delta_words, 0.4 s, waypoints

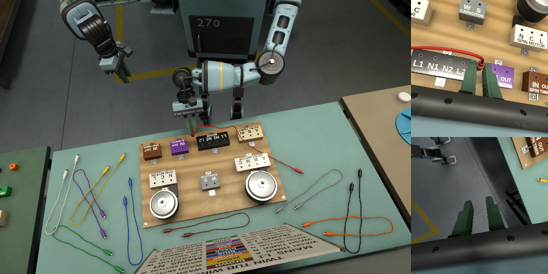R -336 678 639, 15 99 -2, -10 0 -99, 23. L -91 805 465, 10 75 -65, -99 -1 -16, 11. Base. Camera 916, -4 88 48, 100 5 0

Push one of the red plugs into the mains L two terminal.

R right 1 L right 33 down 31 near 9 tipaway 0 close 11 B500500500
